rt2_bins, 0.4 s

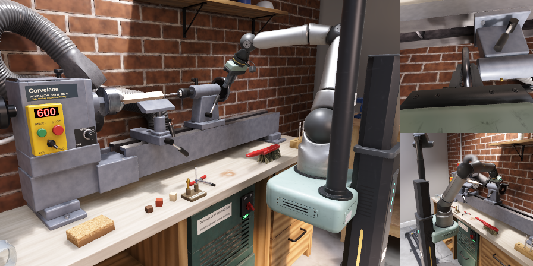R 553 -135 357, 55 -2 -84, 3 100 -1, 16. Base. Camera -320 955 451, 68 -70 -23, -72 -69 -1

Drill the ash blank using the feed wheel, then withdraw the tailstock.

0 128 129 128 128 128 128 255 128 128 128
